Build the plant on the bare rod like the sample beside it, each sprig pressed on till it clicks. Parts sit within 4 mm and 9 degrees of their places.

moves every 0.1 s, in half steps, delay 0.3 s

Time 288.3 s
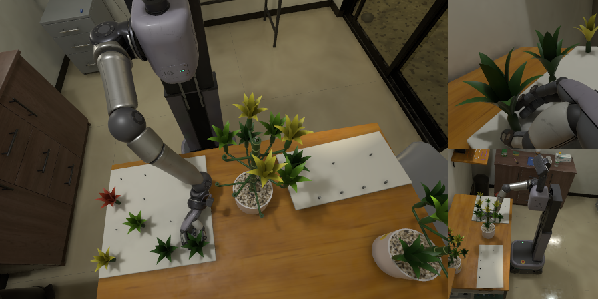C561 R465696267539550423411500455021t513522604i520555606m505557605r491534555e430617332

Rt500504500i500494499m500495500
Ri500494499m500495500
Rt499500500i500498500m500499500
Rt500504499i499497499m500499499
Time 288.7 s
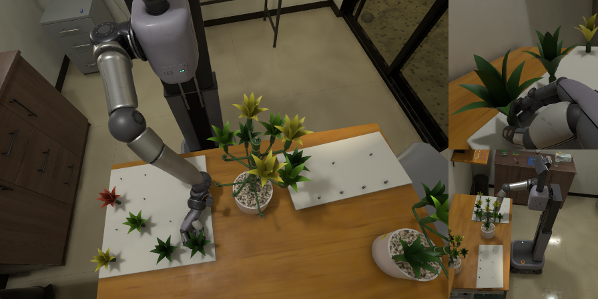C561 R465696267539550423411500455012t513526604i520549606m505551605r491534555e430617332

Rt501509497i498495498m500497498r500500498
Rt501510497
R501496502t501510497i499494498m499495498r500500498
R501484502i499493498r500500498
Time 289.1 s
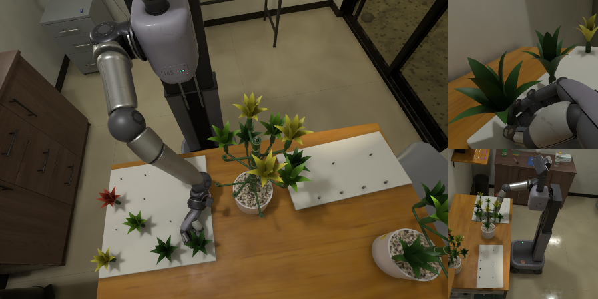C561 R465696267539550423411500455009t513526604i520547606m506550605r491534555e430617332

R501472502r500500498
R501460502r500500498
R501458502
R498468501m500497499r500500498
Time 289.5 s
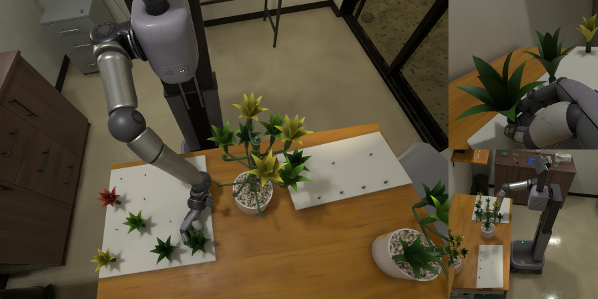C561 R465695267539550423411500455007t513528604i520547606m505548605r491534552e430615331

hold
hold
Rr500501498
hold
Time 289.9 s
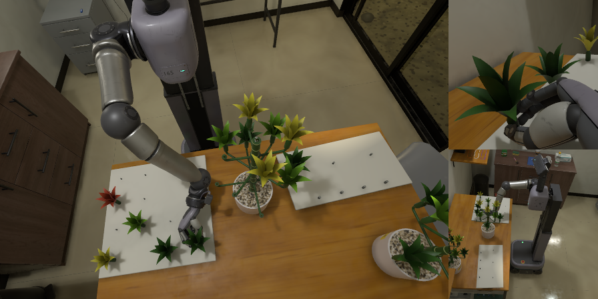C561 R465689267539550423411500455007t513528604i520547606m505548605r491534551e429611330

hold
R502500503e476518496
Rr500501499e451538493
Re434554494
Re433560499
